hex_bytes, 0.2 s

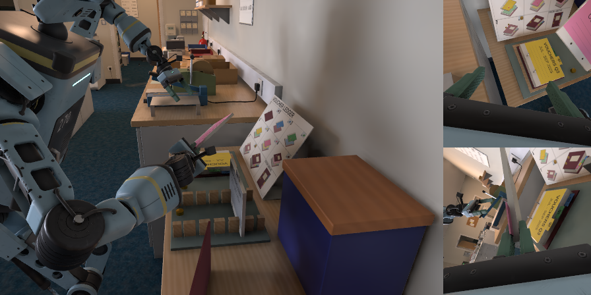R -84 403 887, 13 12 98, 64 75 -17, 10. L -162 326 1274, 60 76 -25, -38 0 -92, 110. Base. Camera 591, 0 41 91, 100 -1 0

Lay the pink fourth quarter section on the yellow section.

7417CE9858229679DBFFF800800800800800800000800800800
